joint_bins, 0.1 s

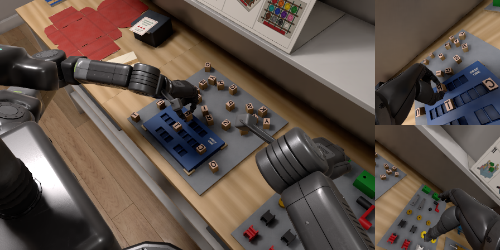R joints 131 59 -111 128 -103 74 -109, 434 -211 1032, 0 0 -100, 100 0 0, 96, tips 15 -12 123, 21 106 124, 4 106 125, -13 107 122, -28 104 102. L joints 58 55 -63 124 39 -81 65, 452 206 845, -3 -1 -100, -100 -2 3, 9, tips 15 -29 124, 15 -62 125, 7 -45 63, -10 -42 56, -22 -42 51. Torso joints 250. Base. Camera 115 -338 1612, 32 52 -79, 77 -63 -11

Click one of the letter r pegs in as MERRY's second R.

128 128 128 128 128 128 128 255 128 128 128 128 128 128 128 128 128 128 128 128 128 128 128 127 128 127 127 127 129 128 0 128 128 128 128 128 128 128 128 128 128 128 128 128 128 128 128 128 128 128
